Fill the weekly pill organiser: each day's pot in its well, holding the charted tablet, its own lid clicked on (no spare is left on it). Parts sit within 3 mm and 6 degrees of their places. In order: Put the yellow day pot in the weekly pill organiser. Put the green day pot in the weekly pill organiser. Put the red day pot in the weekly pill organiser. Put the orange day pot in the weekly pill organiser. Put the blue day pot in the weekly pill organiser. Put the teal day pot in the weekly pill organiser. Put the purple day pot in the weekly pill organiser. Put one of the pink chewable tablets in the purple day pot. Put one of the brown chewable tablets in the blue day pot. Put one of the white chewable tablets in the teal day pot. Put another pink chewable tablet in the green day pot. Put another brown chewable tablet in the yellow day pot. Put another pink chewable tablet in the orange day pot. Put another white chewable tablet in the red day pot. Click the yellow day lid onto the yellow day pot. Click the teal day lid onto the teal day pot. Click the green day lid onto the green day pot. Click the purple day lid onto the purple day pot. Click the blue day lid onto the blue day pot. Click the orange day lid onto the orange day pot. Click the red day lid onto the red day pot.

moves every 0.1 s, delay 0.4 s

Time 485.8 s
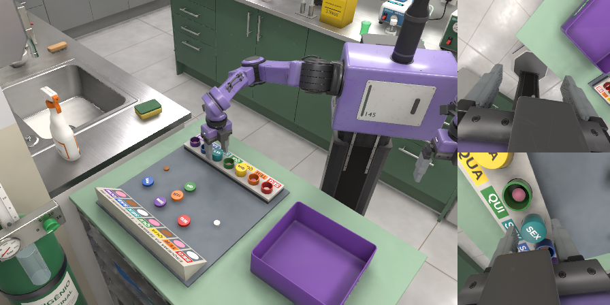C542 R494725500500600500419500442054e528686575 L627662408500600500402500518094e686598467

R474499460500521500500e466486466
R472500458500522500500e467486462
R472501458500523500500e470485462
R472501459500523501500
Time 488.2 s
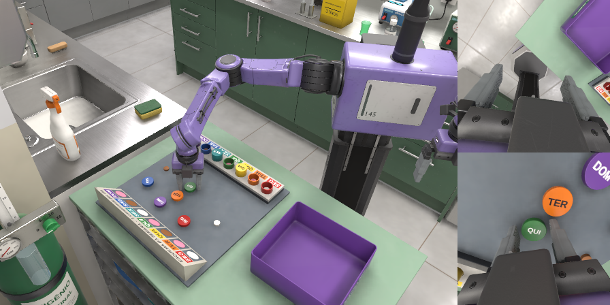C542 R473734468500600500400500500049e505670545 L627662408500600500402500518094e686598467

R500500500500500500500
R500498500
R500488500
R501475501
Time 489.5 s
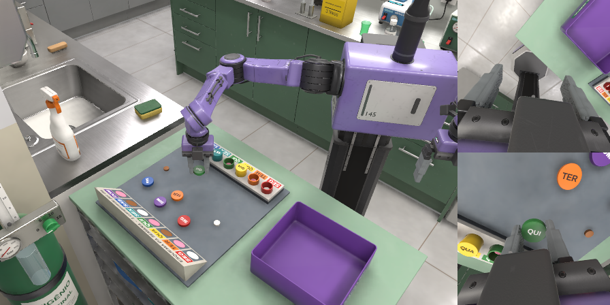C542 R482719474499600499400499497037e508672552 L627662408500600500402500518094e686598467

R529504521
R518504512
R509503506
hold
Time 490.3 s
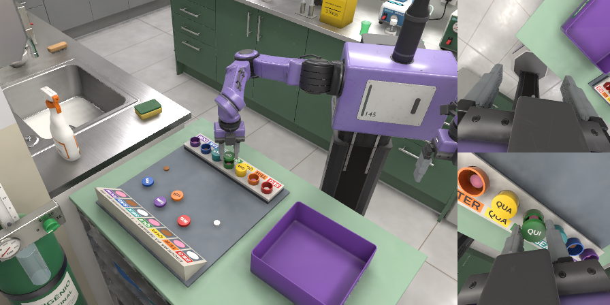C542 R504720490500600500400500491037e521677571 L627662408500600500402500518094e686598467

R501512501
R500512501
R500511501
R500511500
R500511500e503509500
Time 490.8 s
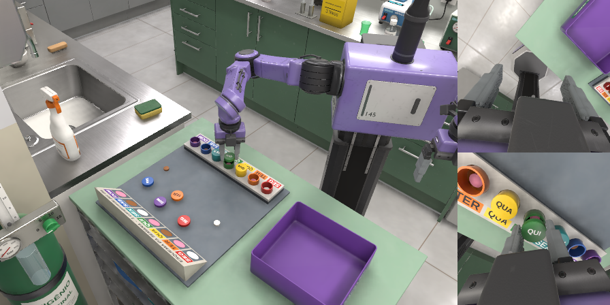C542 R505721490500600500400500491037e521678571 L627662408500600500402500518094e686598467

R500510500e503509500
R500511500e503508500
R500512500
hold
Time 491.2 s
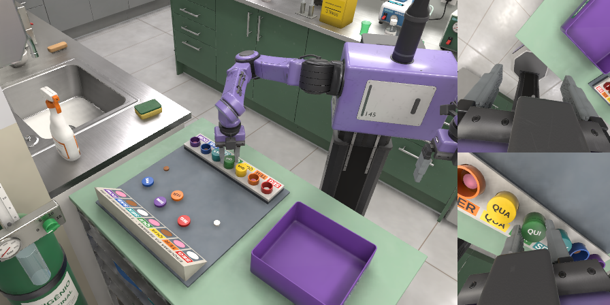C542 R505725490500600500400500491037e522679572 L627662408500600500402500518094e686598467

hold
R500511501
hold
hold
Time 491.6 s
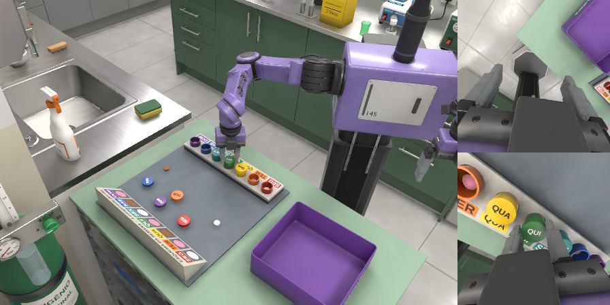C542 R505725490499600500400499491037e523681572 L628662408500600500402500518094e686598467

hold
R500506501
R500502501500500499517
R500501501
R499500500
hold
R501496500
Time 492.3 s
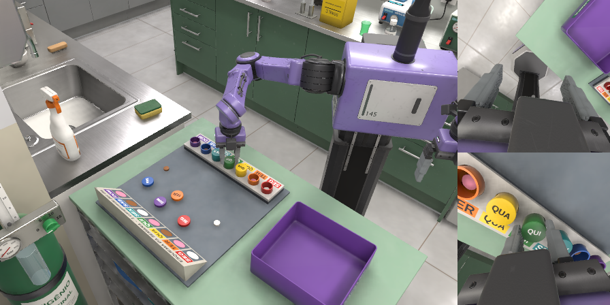C542 R505725490499600500400499491037e523681572 L628662408500600500402500518094e686598467

R501489500
R497482498
R485479489500502499500
R469482478500504500495
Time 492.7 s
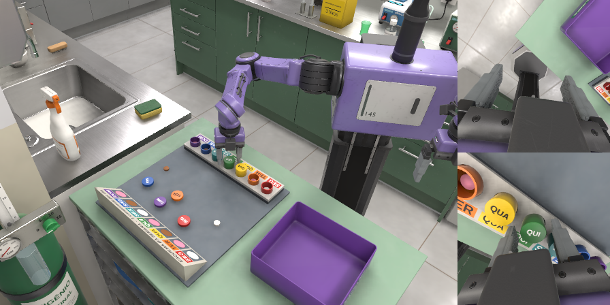C542 R505726490500600500400500491054e523681572 L627662408500600500402500518094e686598467

R455488467501507500500
R445494460500509500500
R441498456500510500500
R439500455500510500500
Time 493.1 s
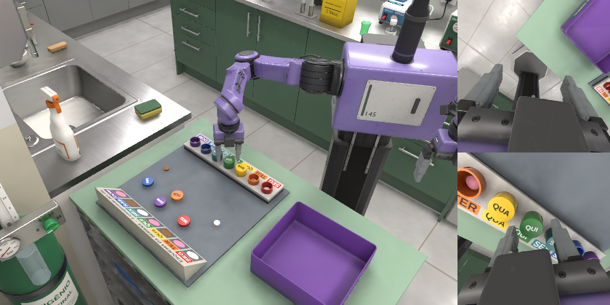C542 R503721489500600500400500492054e522679571 L627662408500600500402500518094e686598467

R438500455500510501500
R438499455499510501500
R438501455499510501500
R438503455499510501500
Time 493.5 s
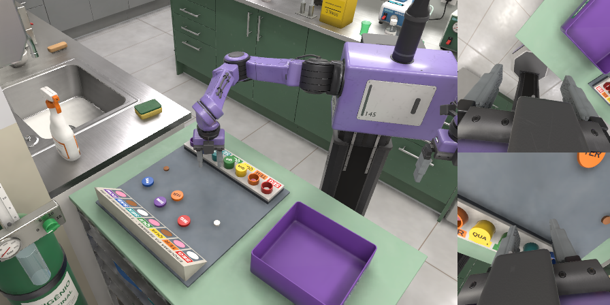C542 R487719478501600500400501501049e511674559 L627662408500600500402500518094e686598467

R442508458499510502500
R448514463499509502500
R461519473499507502500
R474522482
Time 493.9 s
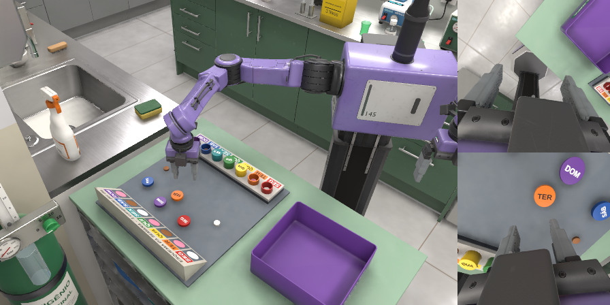C542 R468719464502600501401502511049e503667542 L627662408500600500402500518094e686598467

R486517491
hold
hold
R499502500500501501500
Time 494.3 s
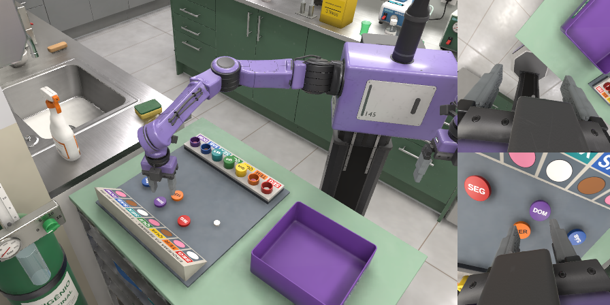C542 R453723453501600500402501520049e501660522 L627662408500600500402500518094e686598467

hold
hold
hold
R500508501
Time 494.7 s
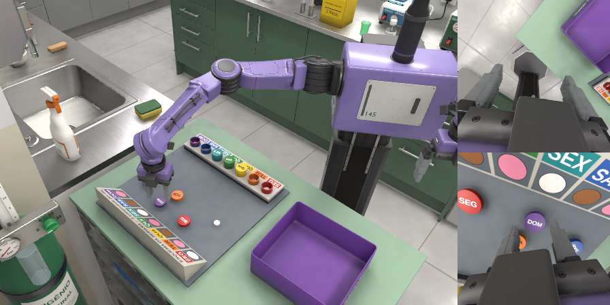C542 R451727451500600500402501521049e501659517 L627662408500600500402500518094e686598467

R500516501
R500521502
R500520501
R500514500
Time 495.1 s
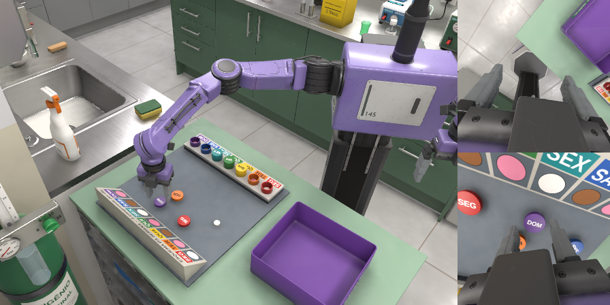C542 R450727451500600500402500522049e501659517 L627662408500600500402500518094e686598467

R500508500
hold
R500501500500500500480
hold
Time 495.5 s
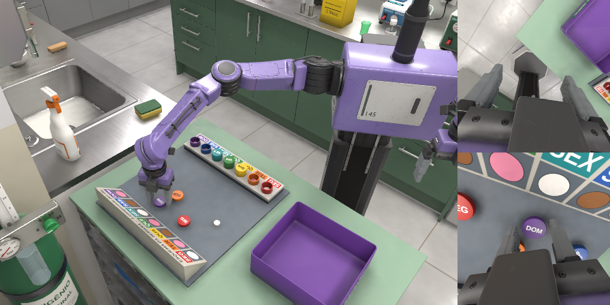C542 R450733452500600500402500522049e501660516 L627662408500600500402500518094e686598467

hold
hold
R501498500
R501488500
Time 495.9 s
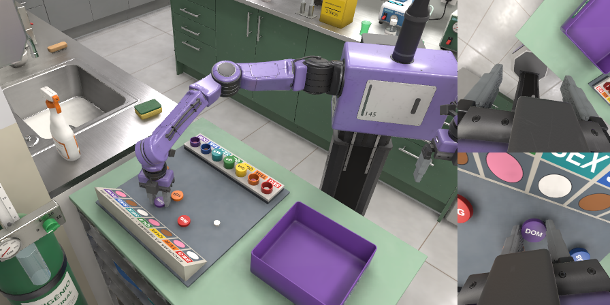C542 R450734452500600500402500522038e501660516 L627662408500600500402500518094e686598467

R501476502500499500500
R503462509500498500500
R507454519500496500500
R513461536500494500500
R518474551500492500500
